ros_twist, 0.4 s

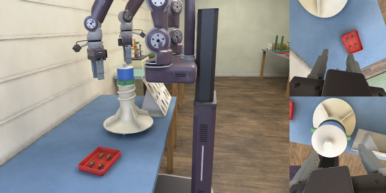R 269 14 394, 1 1 -100, 46 -89 0, 94. L 316 268 357, -1 0 -100, -76 65 0, 44. Base. Camera -159 1135 548, 28 -92 -29, -96 -28 -4

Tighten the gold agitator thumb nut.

right_twist: {linear: {x: 0.018, y: -0.248, z: 0.010}, angular: {x: -0.01, y: -0.01, z: 0.00}}
right_gripper: {position: 0.094}
left_twist: {linear: {x: -0.001, y: -0.001, z: 0.000}, angular: {x: 0.00, y: 0.00, z: 0.00}}
left_gripper: {position: 0.044}
cmd_vel: {linear: {x: 0.000, y: 0.000}, angular: {z: 0.000}}
